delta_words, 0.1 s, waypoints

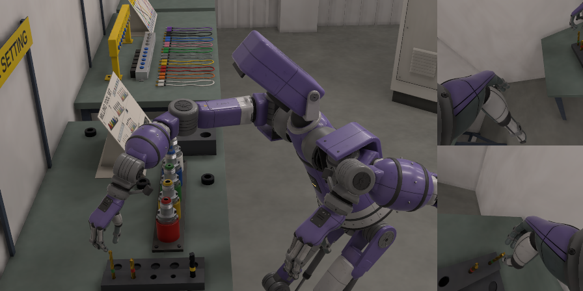R -323 1055 1274, 0 100 0, -69 0 -73, 23, tips 15 28 124, 24 66 125, 7 66 125, -10 40 66. L 193 895 1017, 0 100 0, 83 0 55, 96, tips 15 12 123, 21 -106 124, 4 -106 125, -13 -107 122. Base. Camera 1217, -1 50 86, 100 1 0

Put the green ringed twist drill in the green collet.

R left 1 down 4 away 1 close 1t500502500i500498500m500498500r500500500 L up 1 B499500500
